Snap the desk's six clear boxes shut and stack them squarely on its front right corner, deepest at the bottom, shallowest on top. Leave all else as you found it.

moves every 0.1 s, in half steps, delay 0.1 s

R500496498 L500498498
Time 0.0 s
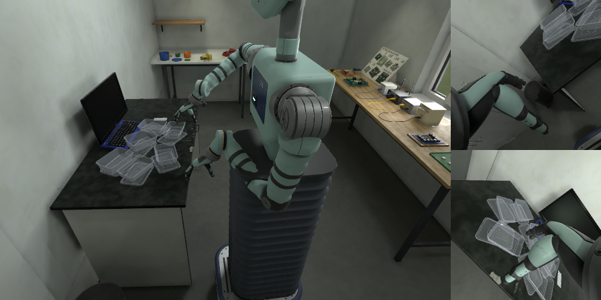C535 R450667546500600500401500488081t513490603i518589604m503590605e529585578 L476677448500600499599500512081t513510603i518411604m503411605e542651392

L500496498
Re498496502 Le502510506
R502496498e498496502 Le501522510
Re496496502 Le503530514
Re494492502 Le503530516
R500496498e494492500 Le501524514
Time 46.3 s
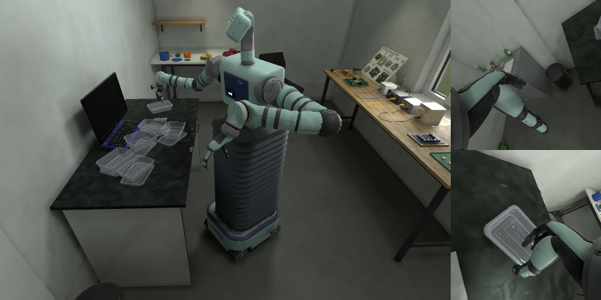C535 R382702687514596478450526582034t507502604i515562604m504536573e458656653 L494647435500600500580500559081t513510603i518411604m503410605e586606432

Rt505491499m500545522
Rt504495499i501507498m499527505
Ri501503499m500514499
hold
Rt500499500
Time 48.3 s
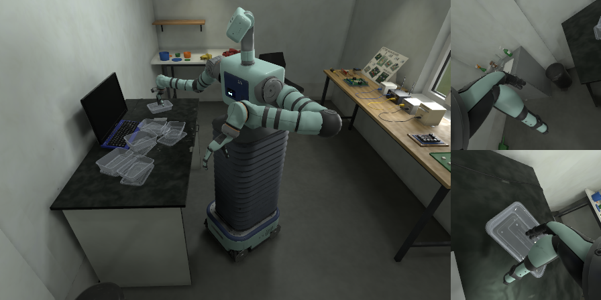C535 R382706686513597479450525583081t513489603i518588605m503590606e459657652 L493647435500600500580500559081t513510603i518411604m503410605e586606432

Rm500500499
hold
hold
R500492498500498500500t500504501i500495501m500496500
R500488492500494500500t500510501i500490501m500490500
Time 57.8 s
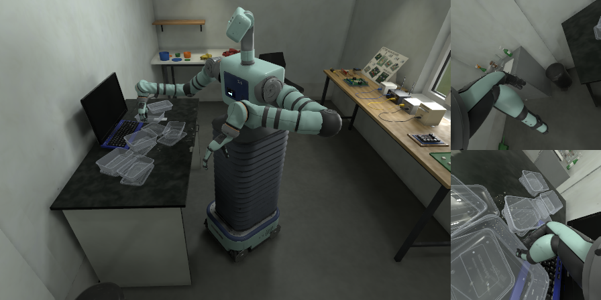C535 R376697607503598520481520404000t514532604i519541605m504541605e445658639 L494647434500600500580500559081t513510603i518411604m503410605e586606432

hold
hold
B499498496
B497493485
B493487470
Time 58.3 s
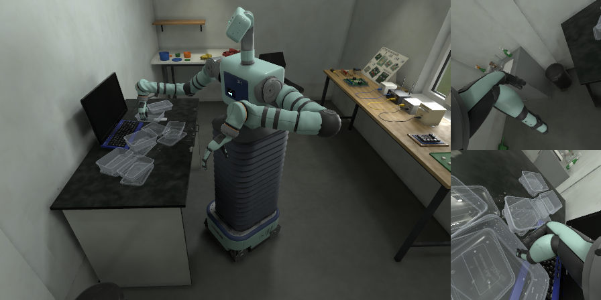C535 R377696611504598520479521404000t514532604i519541605m504541605e447658642 L491647436500600501582500558081t513510603i518411604m503410605e583606432

B489481456
B487475445
B485472437
B483470433
B483470433
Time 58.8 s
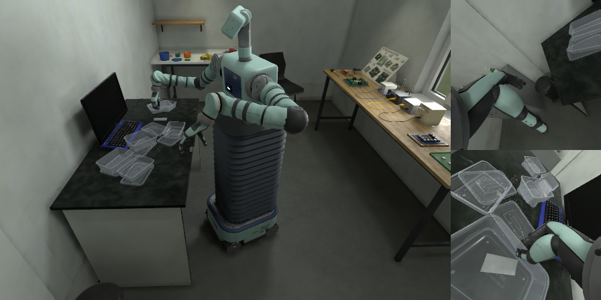C535 R390697660508598518459520411000t514532604i519541605m504541605e466658674 L464647465500600500592500539081t513510603i518411604m503410605e554605440

Rt502516494m500493497 B484472436
B486475444
B489480455
B493487469
B497493485
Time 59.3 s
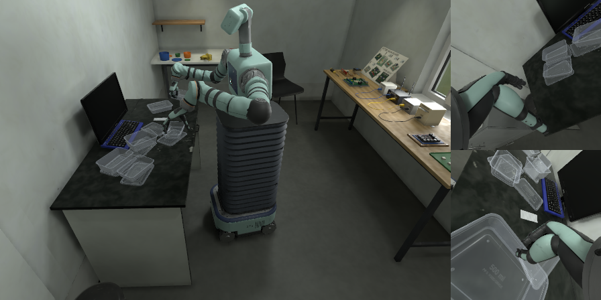C535 R413697701512598516442520421000t514532604i519541605m504540605e488658699 L447646495500600500598500520081t513510603i518411604m503410605e529606452

hold
hold
hold
hold
hold
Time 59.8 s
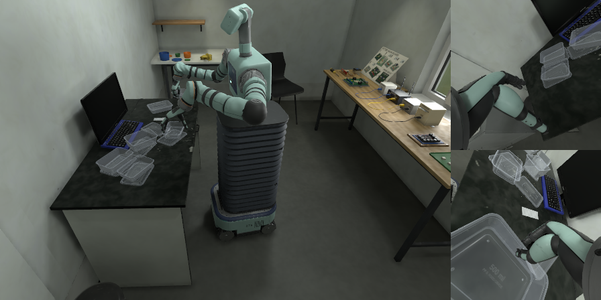C535 R412696701512598516442520421000t514532604i519541605m504540605e489658700 L446647494500600500598500520081t513510603i518411604m503410605e528606453

hold
hold
hold
R503498490500504500500
R503502482500510500500
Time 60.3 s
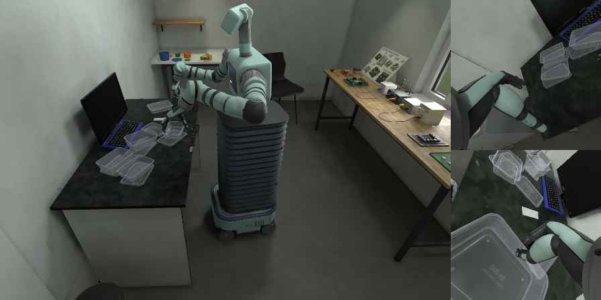C535 R412697700512598516441520422000t514532604i519541605m504540605e489659700 L446647494500600500598500520081t513510603i518411604m503410605e528606453

R502508470500518500500
R503510456500526500500
R503514446500532500500
R504518440500536500500
R502516436500536502500e514534469
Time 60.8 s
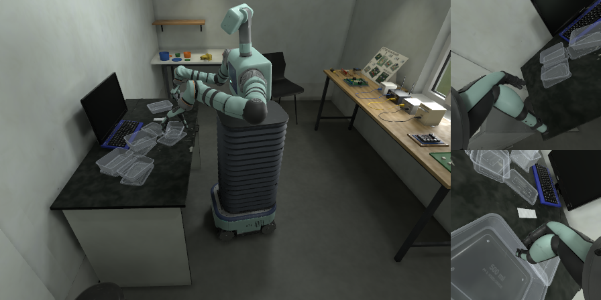C535 R413701687516598513423521440000t514532604i519541605m504540605e494664696 L446647494500600500598500520081t513510603i518411604m503410605e528606453

R502518436500536500500e512534465
R504518438500536500500e508530464
R504518438500536500500e508530462
R504518438500536500500e505530458
R502518438500534500500t502517493m500493495
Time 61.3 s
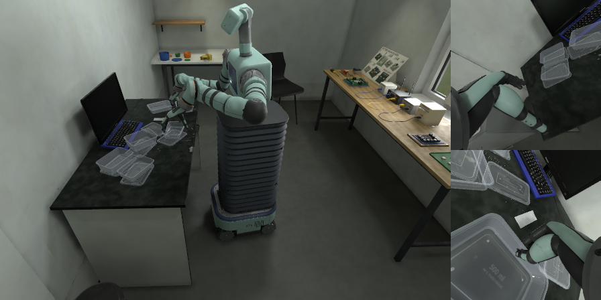C535 R413707670520598507407521471000t514532604i519541605m504540605e496673685 L446647494500600500598500520081t513510603i518411604m503410605e528606453

R501516444500532500500
R503512452500528502500
R504508466500520502500
R503504480500512500500
R503500490
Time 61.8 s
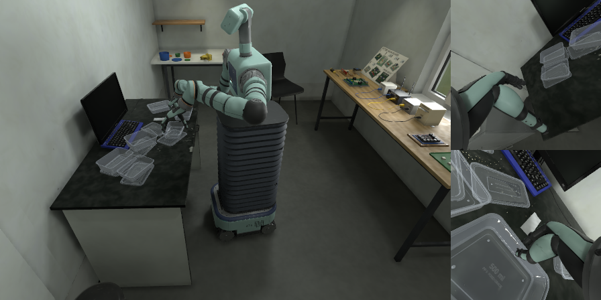C535 R414710658521598502402521493000t515532604i519541605m505540604e497678676 L446647494500600500598500520081t513510603i518411604m503410605e528606453

R500498498500502500500
hold
hold
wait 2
R504498502
R504498504
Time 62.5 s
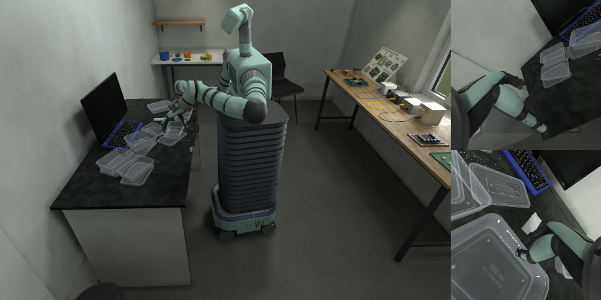C535 R414711658521598502402521494000t515532604i519541605m505540604e497679676 L446647494500600500598500520081t513510603i518411604m503410605e528606453

hold
hold
hold
R500506500502496500500
R500514500502492498500
R502518502502490498500
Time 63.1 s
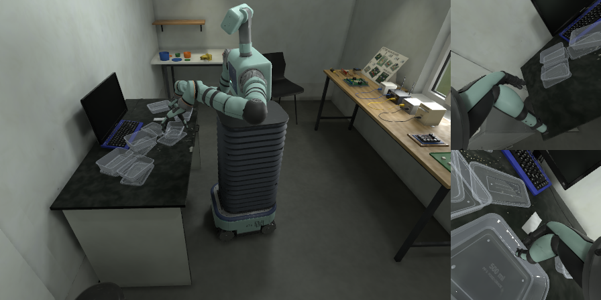C535 R413712658521598503403521492000t515532604i519541605m505540604e497678676 L446647494500600500598500520081t513510603i518411604m503410605e528606453

R502520502504490500500
R502516502502494500500
R502506500
R502500500
Rt502517493i498492497m499494497
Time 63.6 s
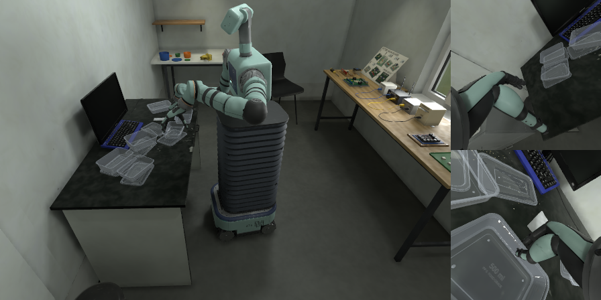C535 R414716658521598506403522487000t515532604i519541605m505540604e497678677 L446647494500600500598500520081t513510603i518411604m503410605e528606453

hold
hold
Rt501509497i499495498m500497498
Rt500499500i501500500m501500500
Ri500501500m500501500
Rt500498500i500502500m500502500
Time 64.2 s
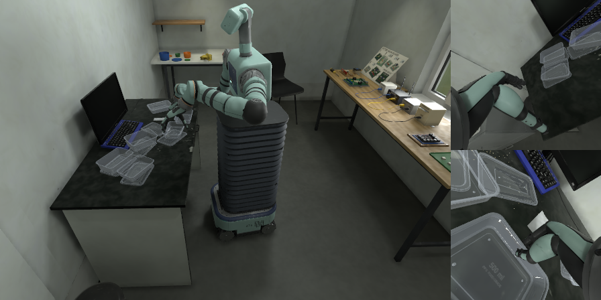C535 R414716658521598506403522487000t515531604i519543606m505541605e497678677 L446647494500600500598500520081t513510603i518411604m503410605e528606453

Rt500498500m500502500
Rt500498500i500503500m501503500
Rt499492500i500511500m501511500
Rt499492500i500512500m500513500
Rt499495500i499510500m499511500
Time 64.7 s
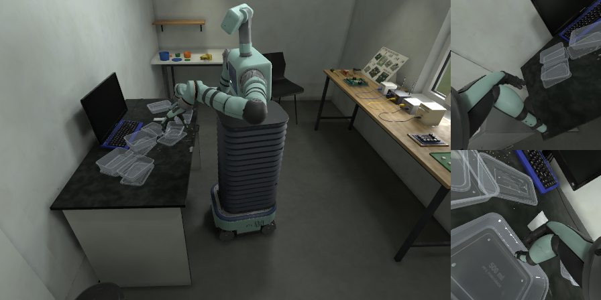C535 R414716658521598506403522487010t514526604i519549606m505548605e497678677 L446647494500600500598500520081t513510603i518411604m503410605e528606453

Rt499498500
Rm499503500
Rm499501500
R500492500
R498480500
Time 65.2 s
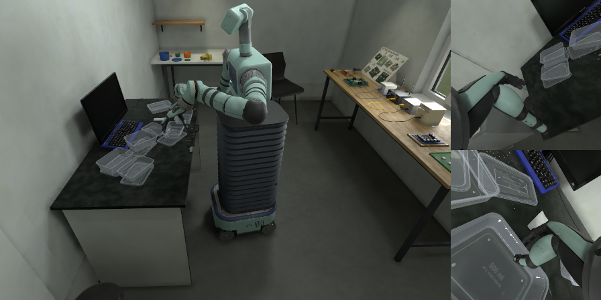C535 R413716658521598506403522487022t513522604i518556606m504557605e497678677 L446647494500600500598500520081t513510603i518411604m503410605e528606453

R494464500
R490450497
R490450497500498500500
R494462498
R498478500
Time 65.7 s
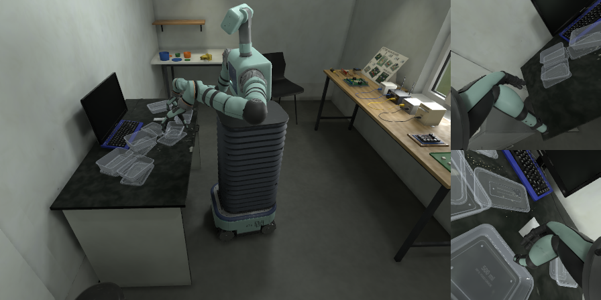C535 R411705657521598506403522486022t513522604i518556606m504557605e492677678 L446647494500600500598500520081t513510603i518411604m503410605e528606453

R500490500
hold
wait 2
Rt500496501i500505501m500497498
Rt499487502i498516502m500487489
Rt499476501i496526500m501480474
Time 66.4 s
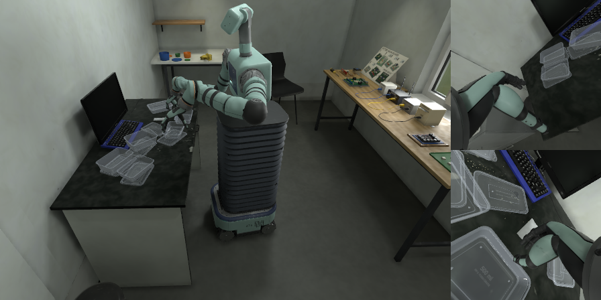C535 R411704657521598506403522486026t513519605i518562607m504553602e492676678 L446647494500600500598500520081t513510603i518411604m503410605e528606453

Rt500472498i495527497m502483463
Rt501478497m501493469
Rm501498484
hold
Rm500500498
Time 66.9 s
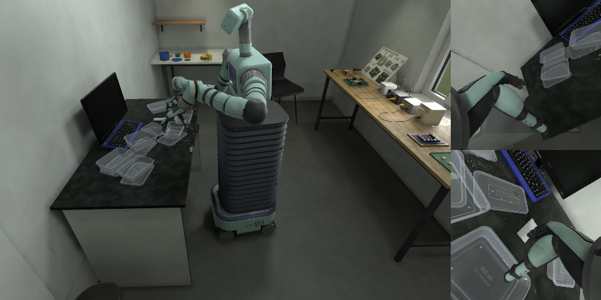C535 R411704657521598506403522486060t513490603i513588604m505536564e492676678 L446647494500600500598500520081t513510603i518411604m503410605e528606453

Ri500501500
Rm500501498
Ri500498501
R500498498500498502500t500506501i500489498
R496498494498496502500t500509500i500489497
R491502487496490504500t500512495i500489493
R485506479494482506500t500513489i500490488
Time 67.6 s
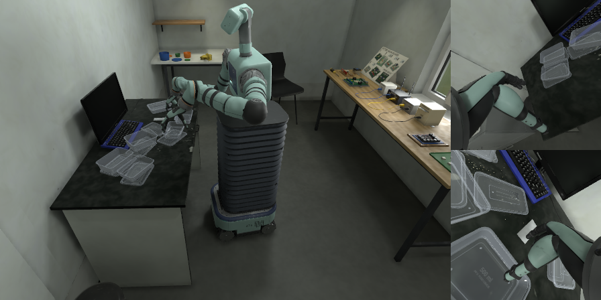C535 R410705656520598506404521483049t513496604i513578602m505537563e491676677 L446647494500600500598500520081t513510603i518411604m503410605e528606453

R480508473492476505500t499512487i500489490
R476508466490472507500t500511490i501490493
R472508464487470509500t500511495i501490498
R472510464488470507500t501510498i501489500
R474510462488470505500t501512499i501489500
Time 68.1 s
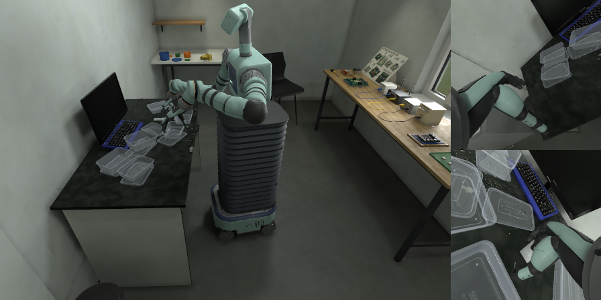C535 R403708647513599501410512458023t513514591i514562591m505537563e486675676 L446647494500600500598500520081t513510603i518411604m503410605e528606453

R474510462488470505500t501509500i500495500
R472508464488470505500i501496500
R472508466486470505500i500499500
R476508468488472505500t500495499i501496499m500500499
R480506473490476503500t500497500i500499500m499500500
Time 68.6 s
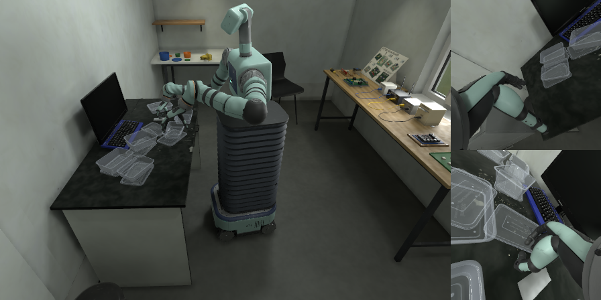C535 R394711637510599492426502433008t514525591i515554592m505537563e476672671 L446647494500600500598500520081t513510603i518411604m503410605e528606453

R485504479492484501500t500499500m499500500
R491502487494490500500t500504499i500497499m500500499
R496498494t500502500i500501500m501500500
R500496500500498502500t500501499i500499499
Rt500501501i499502501m500500501
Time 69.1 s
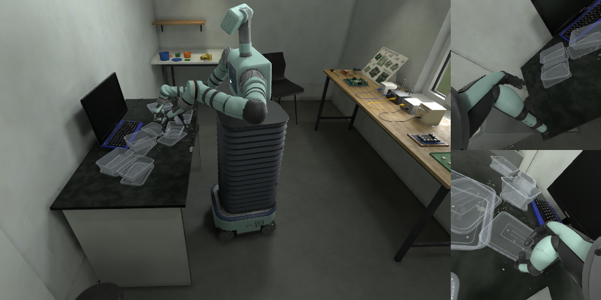C535 R391713632510599488434498425008t514524590i515552591m505536562e472671669 L446647494500600500598500520081t513510603i518411604m503410605e529605453

Rt500501500
R502498500
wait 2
R502498502
R502508502
R502520502
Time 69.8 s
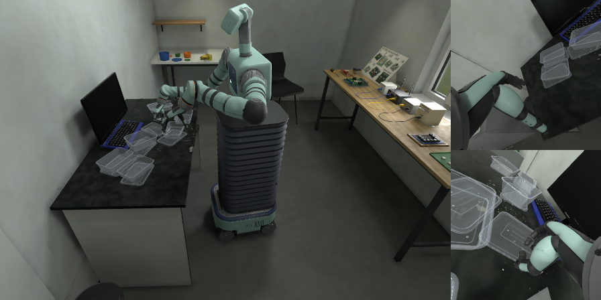C535 R391713632510599488435497424007t514525590i515553592m505536562e472671668 L446647494500600500598500520081t513510603i518411604m503410605e529605453

R502530500
R502536500
R502530500
R502520500
R502510502
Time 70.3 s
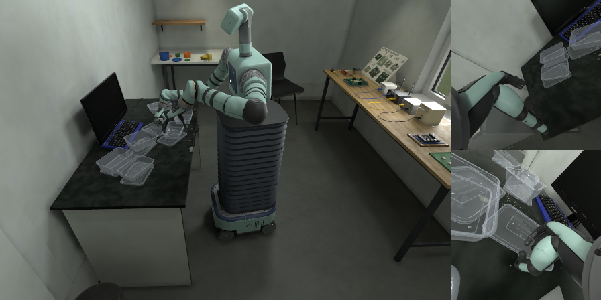C535 R391722632510599488435497424007t514525590i515553592m505536562e472672666 L446647494500600500598500520081t513510603i518411604m503410605e529605453

R500502502
hold
R502500502
Ri500501500
hold
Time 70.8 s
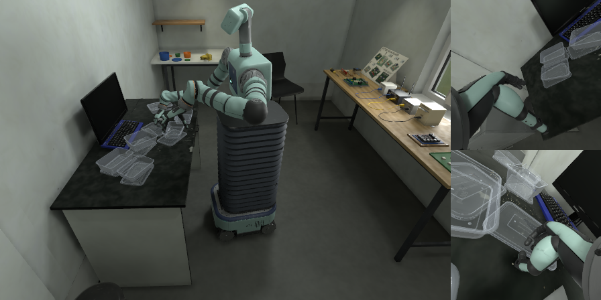C535 R391723632510599488435497424007t514525590i515553591m505536562e471672666 L446647494500600500598500520081t513510603i518411604m503410605e528606453

Rt500502500i500498500
Rt500504501i500496501
Rt500504500
Rt500503500i500496501
Rt500498500i500495501
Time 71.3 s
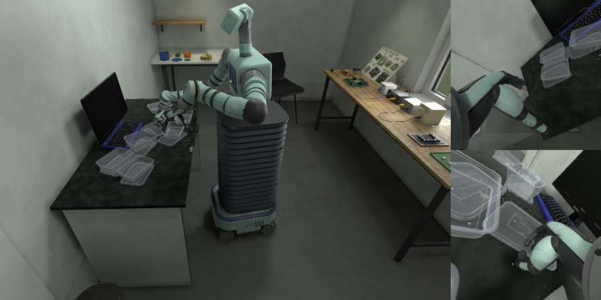C535 R391723632510599488435497424003t514528591i515550591m505536562e471672666 L446647494500600500598500520081t513510603i518411604m503410605e528606453

hold
Ri500495500
Rt500501500i500499500
Rt501504499i501498499m500500499
Rt501507498i501496498m500500497
Rt501505498i501497499
Ri500497499m500500497
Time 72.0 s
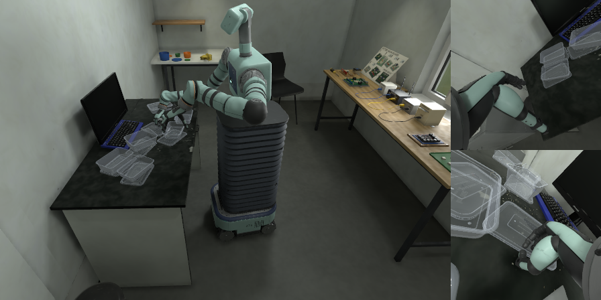C535 R391723632510599488435497424000t515528591i516545591m505537561e471672666 L446647494500600500598500520081t513510603i518411604m503410605e528605453

Rm500500497
hold
Rm500500497
hold
hold
hold
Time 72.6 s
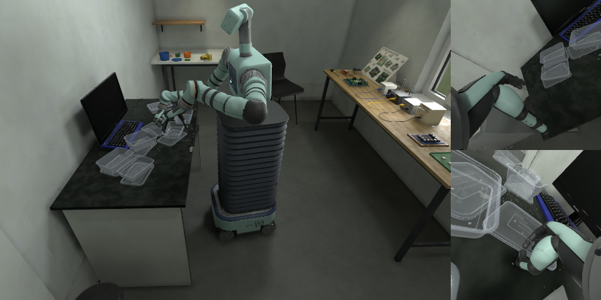C535 R391723632510599488435497424000t515528591i516545591m505537556e471672666 L446647494500600500598500520081t513510603i518411604m503410605e528606453

R500496502
R498492502
R498486502
R498474502e496498498
R498462502t500503499
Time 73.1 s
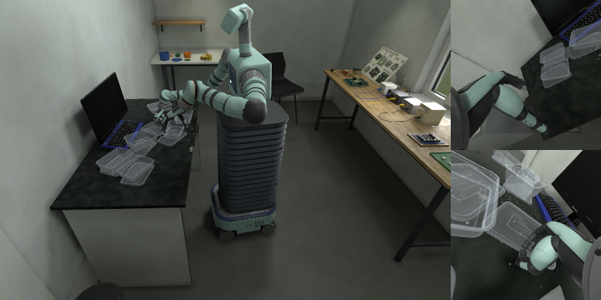C535 R390720633510599488435497424000t515528590i516545592m505537556e471671666 L446647494500600500598500520081t513510603i518411604m503410605e529605453

R500448500500502500500
R506440504500504500500i501496497
R515440509500508500500i501497498
R525444514500514498500t501503499i501498499m500501499
R537454518500518498500t500504499i500498500
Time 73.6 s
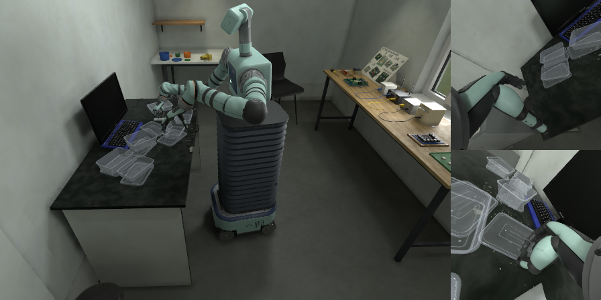C535 R393705634509599488430498429000t515531589i517542590m505537555e474671672 L446647494500600500598500520081t513510603i518411604m503410605e529605453

R535470516500516500500t500505499i500497499m500501498
R518488507498508500500t500505498i500496498
Rt501505498i501495498
Rt501505498m500500499
R502498500500500500500t500502500i500498500m500500498
